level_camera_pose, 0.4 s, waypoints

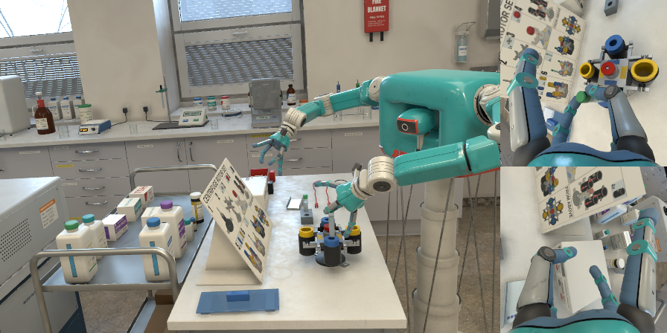R 24 466 1677, -60 64 -48, -63 -1 77, 31, tips 0 -22 123, 90 0 114, 0 22 123, -92 0 112. L 187 485 1197, -49 62 61, 77 -1 63, 12, tips 0 12 123, 80 0 119, 0 -13 123, -80 0 119. Base. Camera 679, -2 28 96, 100 8 0
R506617669440564452437499577031t500500500i500500500m500500500r500500500 L547621549451562561577499563012t500500500i500500500m500500500r500500500 B500500500

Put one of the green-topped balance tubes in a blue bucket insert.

R506617669440564452437499577032i504500497r496500496 L546623550451562561577499563000t500495497m500508496
